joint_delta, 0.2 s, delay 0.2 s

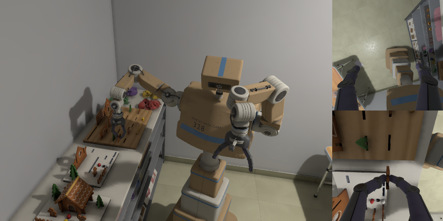R joints 44 112 -56 119 -70 10 -3, 186 -555 109, 5 3 -100, -30 96 2, 1, tips 0 -9 146, 0 9 146. L joints 155 -1 -145 73 -67 76 -124, 398 187 400, 0 0 -100, 0 -100 0, 126, tips 0 75 146, 0 -74 147. Torso joints 539. Base. Camera 1212 296 1094, -76 -39 -51, -47 88 3

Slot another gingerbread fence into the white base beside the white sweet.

R377405682454443482547499t500510495i500484492 L503499498500499503498500 T499 B500500500
